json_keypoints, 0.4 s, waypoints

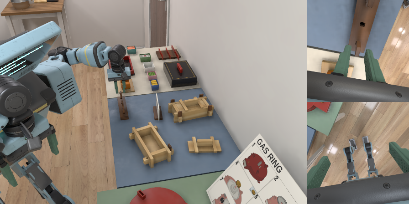R 426 -68 350, 0 0 -100, 0 -100 0, 110. L 109 595 77, 1 -1 -100, -69 -72 0, 26. Base. Camera 930 -270 878, -46 65 -60, 82 58 0
{"right": {"points": [426.2, -67.9, 469.7, 426.2, -2.8, 349.7, 426.3, -132.8, 349.7]}, "left": {"points": [108.2, 596.3, 196.7, 93.3, 578.8, 76.8, 124.9, 611.8, 76.7]}, "base": [0.0, 0.0, 0.000]}

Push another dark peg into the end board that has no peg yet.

{"right": {"points": [426.1, -68.1, 469.9, 426.1, -3.1, 349.9, 426.2, -133.1, 349.9]}, "left": {"points": [108.3, 596.3, 188.5, 93.5, 578.9, 68.5, 125.1, 611.9, 68.5]}, "base": [-0.1, 0.1, 0.000]}
